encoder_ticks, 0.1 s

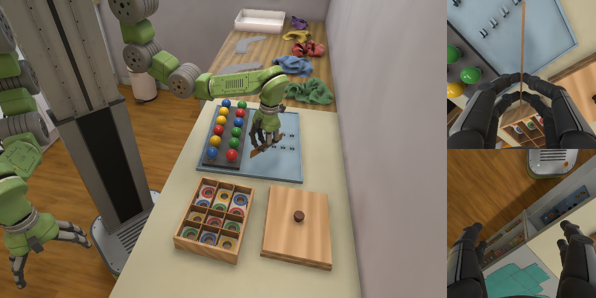R joints 14 -20 71 62 120 148 15, 459 -293 148, 0 0 -100, 0 100 0, 126, tips 18 -74 147, 18 74 147, -18 74 147, -18 -74 147. L joints 27 -2 57 54 126 142 -81, 484 394 129, -1 -3 -100, 100 2 -1, 0, tips 18 6 145, 18 -6 146, -18 -6 145, -18 6 145. Torso joints 805. Base. Camera 958 -186 784, -56 48 -67, 64 77 0
2210,1816,2855,2757,3408,3736,2222,126,18,-74,147,18,74,147,-18,74,147,-18,-74,147,2352,2027,2697,2657,3477,3668,1129,0,18,6,145,18,-6,146,-18,-6,145,-18,6,145,805,0,0,2048

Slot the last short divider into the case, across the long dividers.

2210,1816,2855,2757,3409,3736,2222,126,18,-74,147,18,74,147,-18,74,147,-18,-74,147,2301,1989,2728,2664,3476,3678,1072,0,18,-24,124,18,36,110,-18,36,111,-18,-36,111,805,0,0,2048
